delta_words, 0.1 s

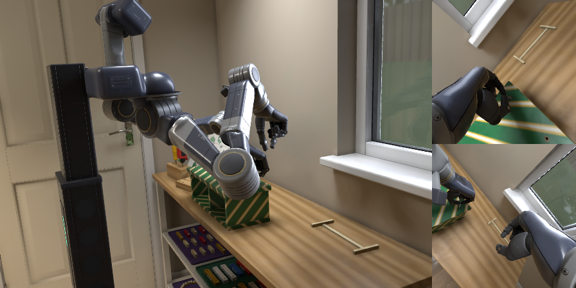R 146 239 1126, 0 100 0, 73 0 68, 7, tips 15 31 125, 15 62 125, 6 44 74, -10 40 66, -21 39 60. L 122 402 1326, 0 100 -1, -100 0 -6, 0, tips 18 -37 106, 19 -53 108, 6 -44 64, -10 -42 57, -22 -41 52. Base. Camera 1330, -1 20 98, 100 6 0

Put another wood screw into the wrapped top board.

R right 0 tipaway 0 open 1t500500500i501500500m500501500r500500500l501500499 L left 1 down 3t501498499i500502499m500500501r500501500l500500500 B500500500
